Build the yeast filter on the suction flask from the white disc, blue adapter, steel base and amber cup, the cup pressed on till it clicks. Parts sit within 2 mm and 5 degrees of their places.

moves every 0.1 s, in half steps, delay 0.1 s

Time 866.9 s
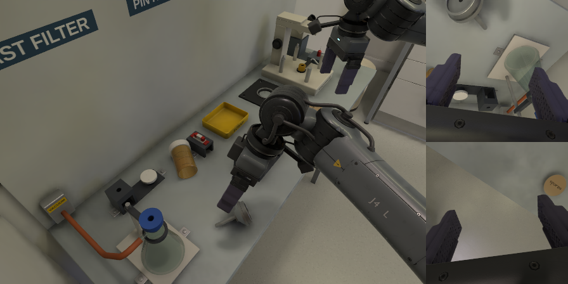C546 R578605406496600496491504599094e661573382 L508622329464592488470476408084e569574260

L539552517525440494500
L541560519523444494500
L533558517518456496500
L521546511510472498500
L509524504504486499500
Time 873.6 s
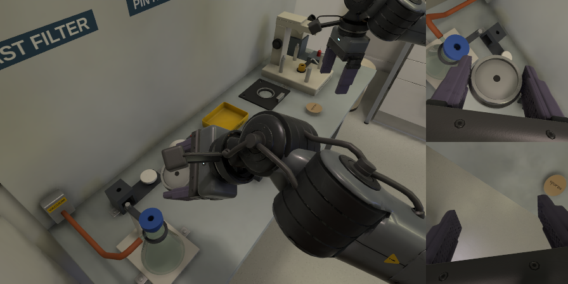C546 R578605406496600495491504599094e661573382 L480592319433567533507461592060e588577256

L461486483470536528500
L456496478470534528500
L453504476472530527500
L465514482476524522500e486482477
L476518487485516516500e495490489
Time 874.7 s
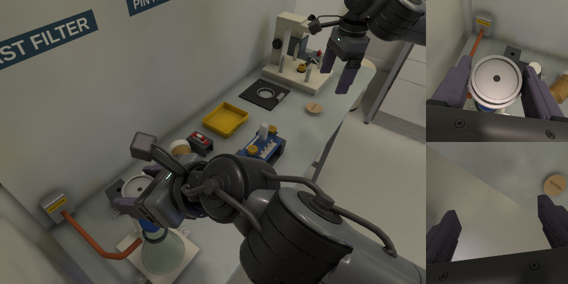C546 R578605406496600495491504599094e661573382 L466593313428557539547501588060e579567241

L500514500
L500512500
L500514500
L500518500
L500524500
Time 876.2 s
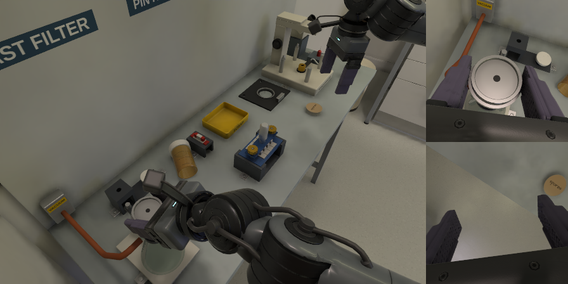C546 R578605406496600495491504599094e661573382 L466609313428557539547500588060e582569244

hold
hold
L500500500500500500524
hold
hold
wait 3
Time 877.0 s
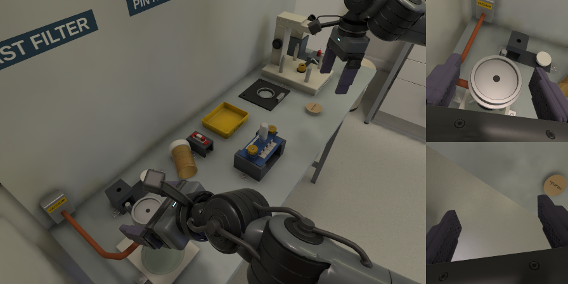C546 R578605406496600495491504599094e661573382 L466609313428557539547500588084e582569244

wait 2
L507480496
L517458494
L516450498e509494488
L510454514500502500495e500498498
L499462548e479506517
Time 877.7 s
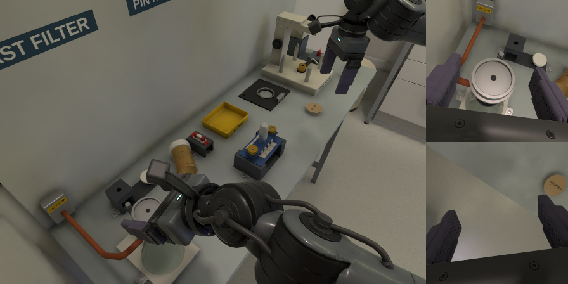C546 R578605406496600495491504599094e661573382 L469602312428557538547500588084e583568241

L491472576500500500489e463514535
L485494594e456520549
L482518597500500500488e458522557
L482540590e463520560
L481554585e467516559
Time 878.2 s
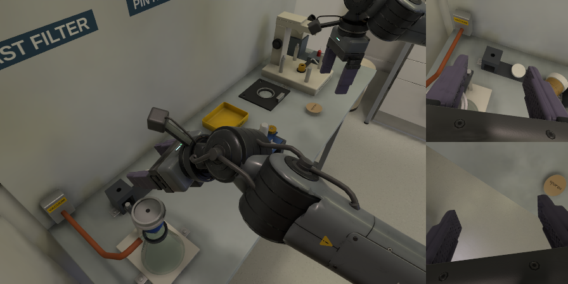C546 R578605406496600496491504599094e661573382 L467598332428557539548500588068e574572252

L481566576e469514561
L480572571e474512562
L479580560e476510563
L478586553e478506565
L478586544e476502563
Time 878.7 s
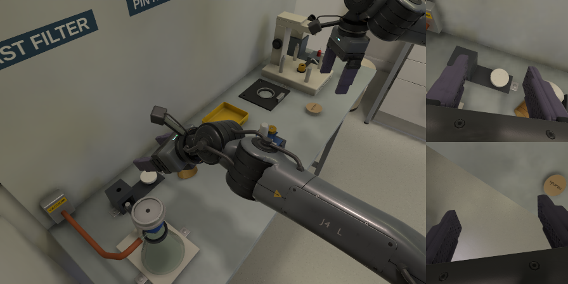C546 R578605406496600496491504599094e661573382 L461617353428557539548500588068e566576269

L478582536e465492551
L483566523e468490538
L486544510
L495524503
hold
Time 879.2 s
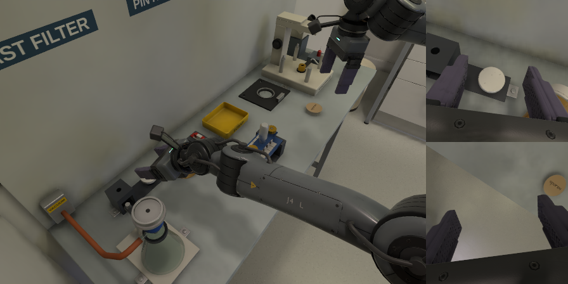C546 R578605406496600496491504599094e661573382 L456636361428557539548501588068e559574282

L500500500
hold
L498502500
L495518503
L487536507
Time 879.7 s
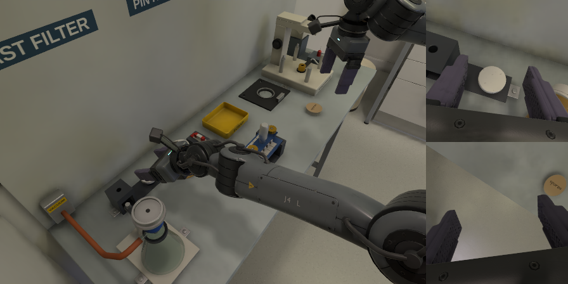C546 R578605406496600495491504599094e661573382 L455637361428557539548500588068e558574283

L482544510
L481544508
L487538507
L491528504
L495514503
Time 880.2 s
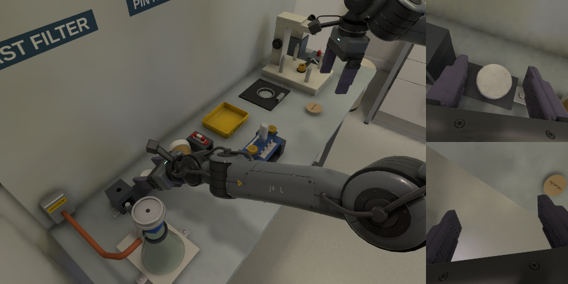C546 R578605406496600496491504599094e661573382 L451648364428557539548500588068e554572294

L498504500
hold
hold
L500500500500500500472
hold
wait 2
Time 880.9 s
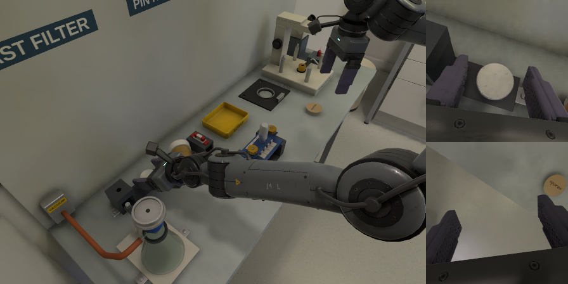C546 R578605406496600495491504599094e661573382 L451650364428557539548500588068e552571297

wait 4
L500500500500500500495
hold
hold
L501478498
L503456493
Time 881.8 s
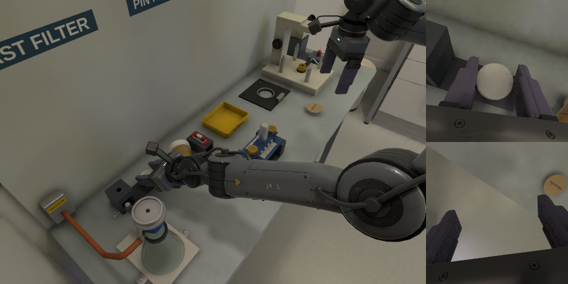C546 R578605406496600495491504599094e661573382 L451650364428557539548500588044e552571297

L505436478e520514436
L509420469e523512425
L512412462e520504419
L513410458e517498422
L514412454502500500500
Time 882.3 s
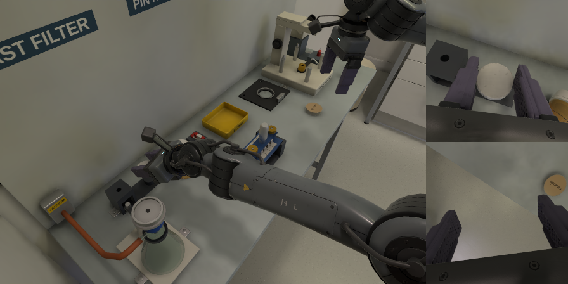C546 R578605406496600495491504599094e661573382 L453631358428557539548501588044e557573279

L515416451
L516418445
L517422441e522488437
L520428436e527488440
L523436431e529484440
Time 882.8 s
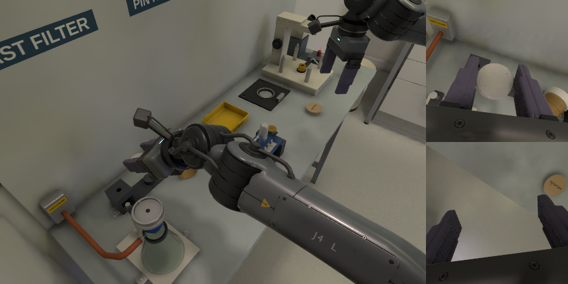C546 R578605406496600495491504599094e661573382 L457608343428557539548500588044e562570259

L525446422e535482438
L525460416e541482439
L527484415e546482444
L526504420e550484451
L519520440
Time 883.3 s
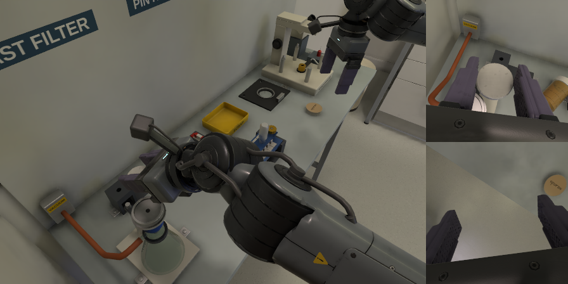C546 R578605406496600495491504599094e661573382 L464595321428557539548500588044e572566242

L510528465
L505518485
hold
hold
hold
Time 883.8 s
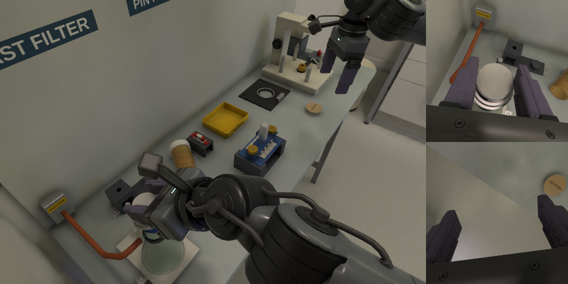C546 R578605406496600495491504599094e661573382 L467600312428557539548500588044e579564237

L500508500
L500514500
L500516500
L500512500
L500508500
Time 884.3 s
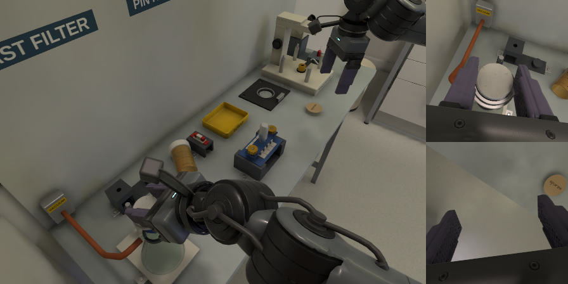C546 R578605406496600495491504599094e661573382 L467603312428557539548500588044e579564238

L500506500
L500504500
hold
hold
L500500500500500500524
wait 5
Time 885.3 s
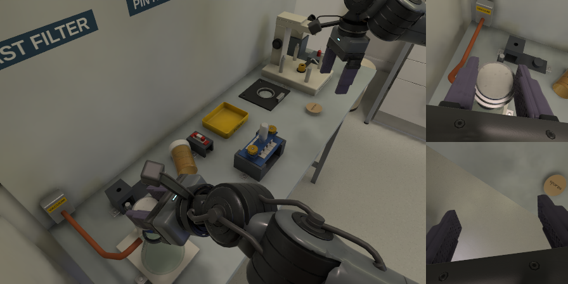C546 R578605406496600495491504599094e661573382 L467604312428557539548500588044e579565238

hold
hold
hold
hold
L507478496
L517456494
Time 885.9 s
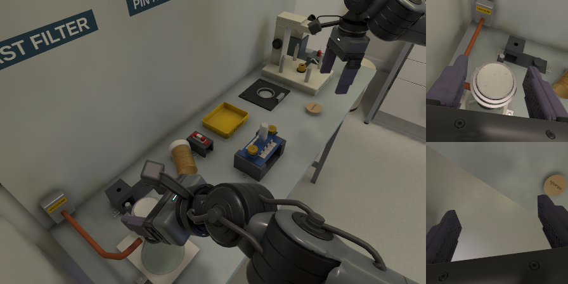C546 R578605406496600495491504599094e661573382 L467604312428557539548500588068e579565238

L518450500503496497500e508496492
L514454515512492491500e498506509
L512464549524484480500e479520534
L508474576534476469503e465534560
L507492583540470462500e465540578
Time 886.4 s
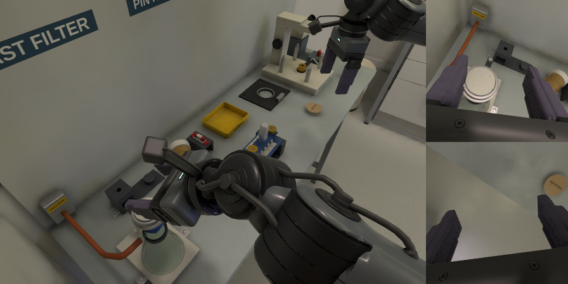C546 R578605406496600495491504599094e661573382 L472592316430559540541487590068e579565239

L507508572544466459500e475540584
L506520562543464457500e485538586
L506526558541464457500e490534587
L504528552539464458500e494528586
L505530546539462456500e498522587
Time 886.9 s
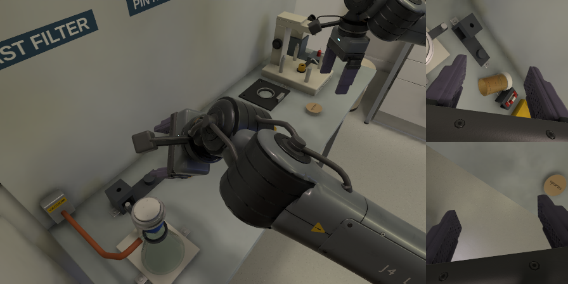C546 R578605406496600496491504599094e661573382 L473594335441567545498444583071e573576262

L504532544536462454500e498516587
L504532542535460455500e499512584
L506536542533460455500e500508580
L505538540532460453500e500504578
L503540540530458454500e500500576
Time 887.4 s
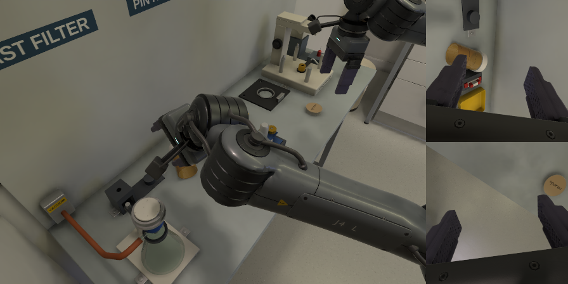C546 R578605406496600496491504599094e661573382 L475603348454574550445433550071e573580285

L503542540528458452500e501496572
L506550542526458453500e501492566
L504554542524456453500
L505564546521456452500
L504572550520458452500
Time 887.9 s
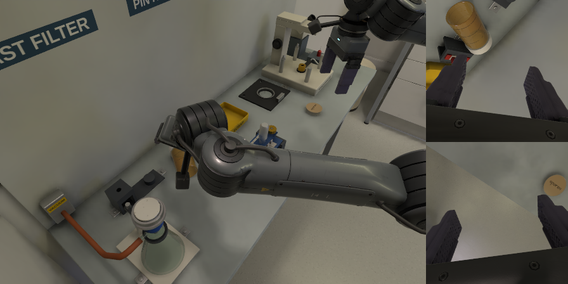C546 R578605406496600496491504599094e661573382 L476616359468578554408460503071e573579304

L504582550517462459500
L503584549513470466500
L502572536509478475500
L497550523505486486500
L498526509501494494500
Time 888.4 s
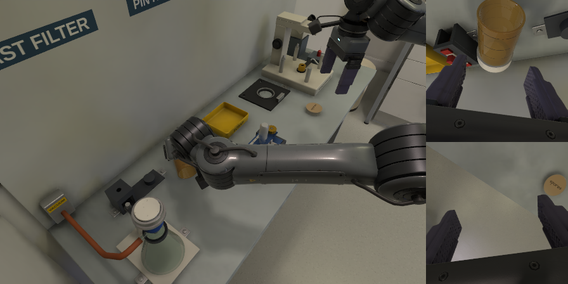C546 R578605406496600496491504599094e661573382 L477637373480579557405497470071e569575312

hold
L500500498
hold
L500502502
L497518507
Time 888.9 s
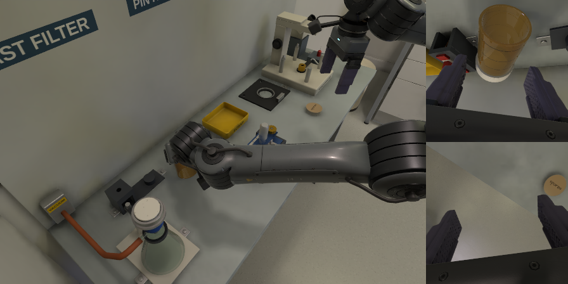C546 R578605406496600495491504599094e661573382 L477641374480580557406500467071e567575312

L495536512
L493544516
L493546516
L495538512
L496528509
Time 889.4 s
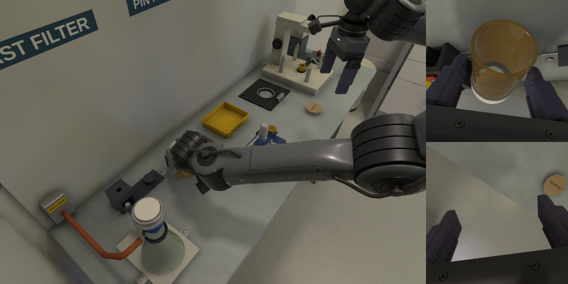C546 R578605406496600496491504599094e661573382 L476651377481580557405500467071e561572312

L499516504
hold
hold
L500500500500500500482
hold
hold
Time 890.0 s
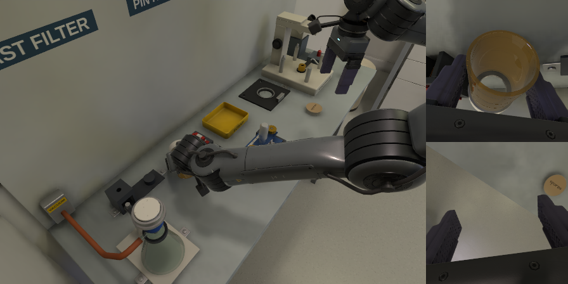C546 R578605406496600495491504599094e661573382 L475654378480580557405500467071e558570313

hold
hold
hold
L500498500500500500492
hold
hold
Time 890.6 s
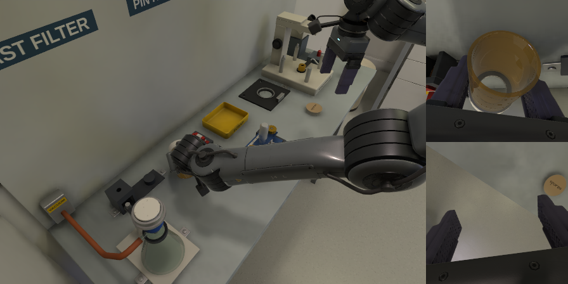C546 R578605406496600495491504599094e661573382 L475654378480580557405500467060e558570313

hold
L500478498499502504500
L498450492498506509500e537520499
L500426482497512513500
L497408472494516518500
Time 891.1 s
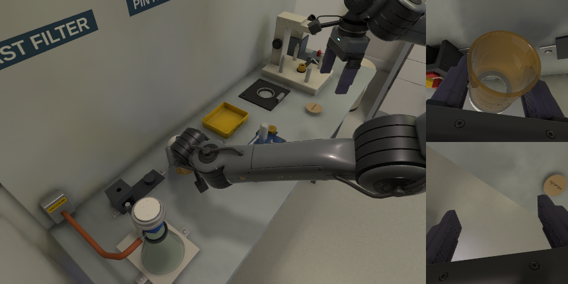C546 R578605406496600495491504599094e661573382 L475647377479580557405496470060e562572312

L496402464489522525500
L494402465487528532500
L494408465484534535500e513512476
L494416465482536537500e506508472
L494426466481536540500e500506465
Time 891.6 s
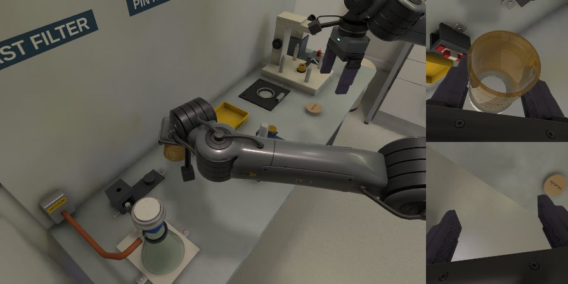C546 R578605406496600495491504599094e661573382 L474620367470579554406466497060e570577306

L494436466479536540500
L495442468478534538500
L495446470478534536500
L495450470478534536500
L495452468476534537500
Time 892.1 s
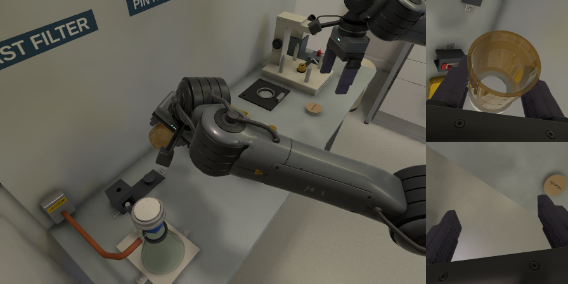C546 R578605406496600495491504599094e661573382 L472603358458576549429439536060e569579295

L495454468474534537500e486496448
L495456468473532535500e488492447
L495458468471532536500e484488442
L494460466471532536500
L493462463471532534500
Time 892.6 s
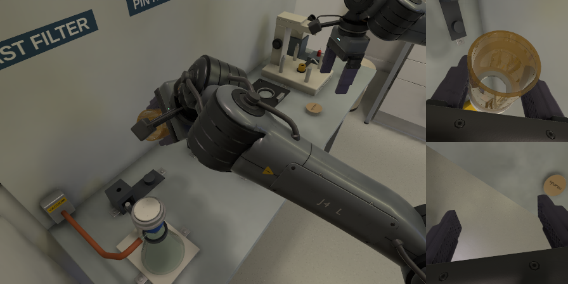C546 R578605406496600495491504599094e661573382 L471590348446571545474435572060e564576275

L495464460469530534500
L494466458467530535500
L494470456467530533500e494472432
L493474452467528533500e500470430
L494480448465528533500e504466423
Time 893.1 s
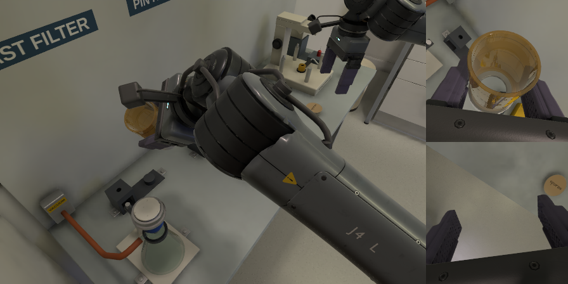C546 R578605406496600495491504599094e661573382 L469582338437566541512456589060e561570260

L494490440464528531500e514462419
L495502433464526531500e526460420
L493524428464524529500
L493546428467522526500
L495550446476516520500
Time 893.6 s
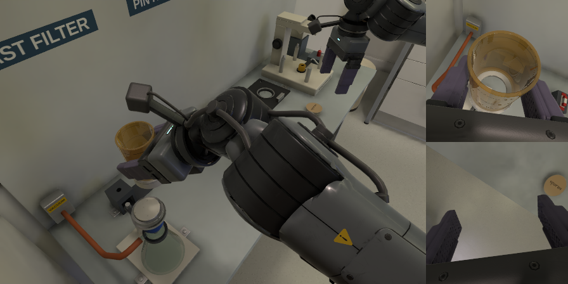C546 R578605406496600495491504599094e661573382 L467584320428560536542496591060e566560238

L498542467485508514500
L499524486
hold
L500502500498500500500
hold
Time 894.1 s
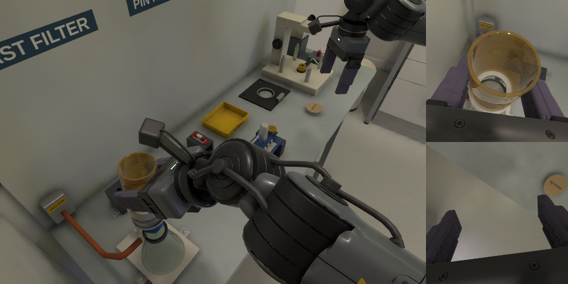C546 R578605406496600495491504599094e661573382 L467591314425557534547508588060e571556231

hold
L500506500
L498516500
L500518502
L500514500502502500500
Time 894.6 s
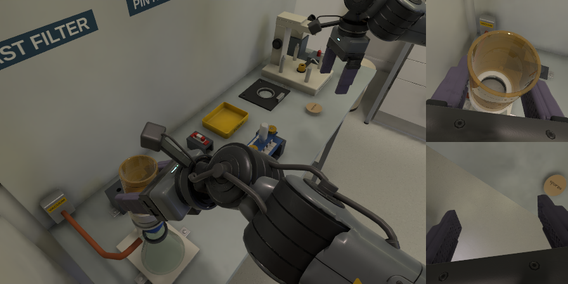C546 R578605406496600495491504599094e661573382 L467593314425557534547509588060e571557232

L497508497
L496504493501500498500
L497502495507500496500
L499504494511500493500
L499506496509500494500
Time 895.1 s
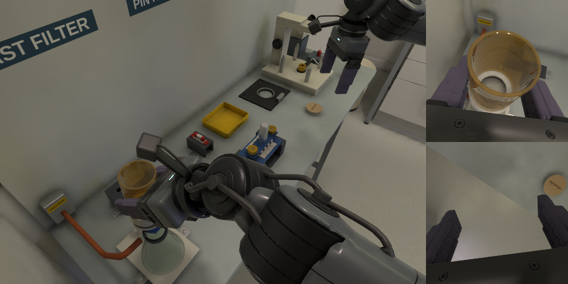C546 R578605406496600495491504599094e661573382 L466595313427557537548504588060e572557232

L500506498505500497500
hold
hold
hold
L500504502e506508507
L500510502e506508507
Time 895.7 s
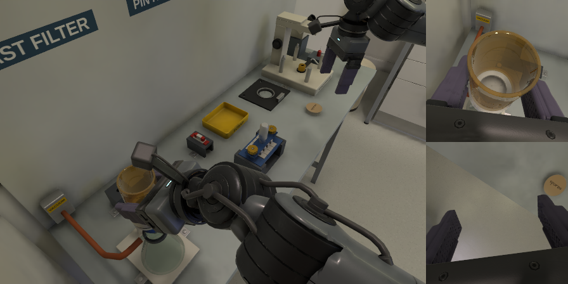C546 R578605406496600495491504599094e661573382 L466596313428557539548500588060e572557232

L502524500500500498500
L503534497
L507544496497500497500
L512548497
L510546498496500493500
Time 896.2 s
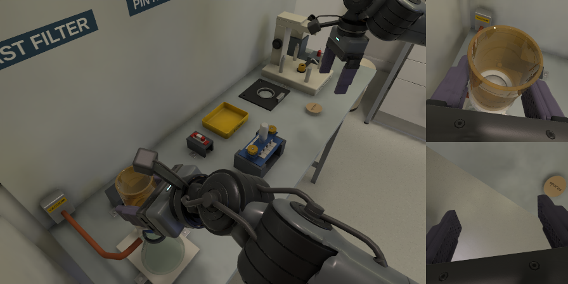C546 R578605406496600495491504599094e661573382 L466599313428556540548500588060e574558233

L510542498496500493500
L510544498
L512546497494500491500
L512548497
hold
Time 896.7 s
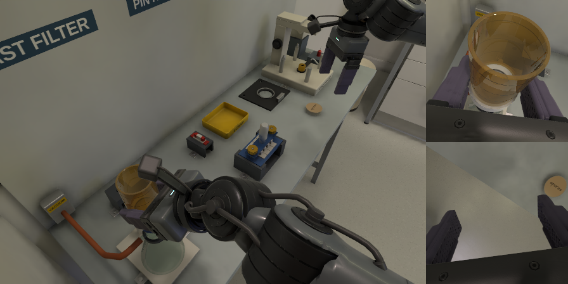C546 R578605406496600495491504599094e661573382 L466601313428557540548500588058e574559233

hold
L510530498499500496500
L506516499500500500500
L504504499500500500500
L502494500500500500500
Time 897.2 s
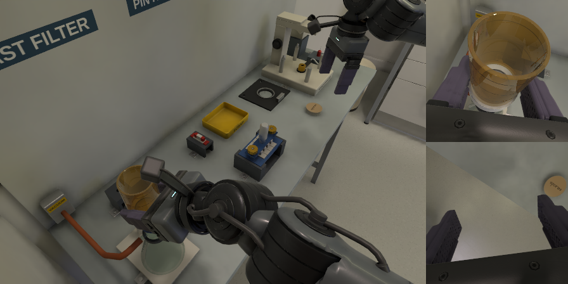C546 R578605406496600495491504599094e661573382 L467601312426554540548500588058e575559232

L500490502
L498488500
hold
hold
hold
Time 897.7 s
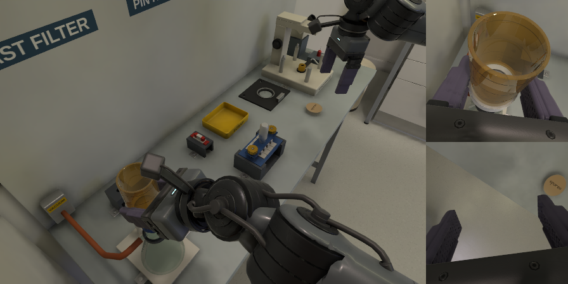C546 R578605406496600496491504599094e661573382 L467600312426555540548500588058e575558232

L500504500
L500508500
L500506502e508510506
L500502500e508508506
L500500500e502502501
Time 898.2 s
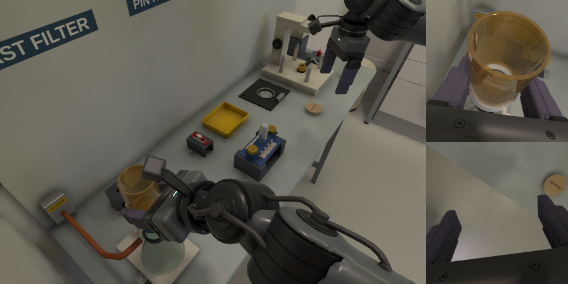C546 R578605406496600495491504599094e661573382 L467601313426554540548500588058e576559233

hold
hold
hold
L500500500500498502528
hold
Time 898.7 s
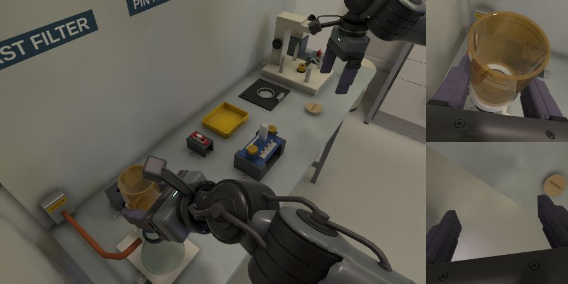C546 R578605406496600495491504599094e661573382 L467601313426554540548500588058e576560233

L500500500500500500500
hold
hold
hold
L509498496
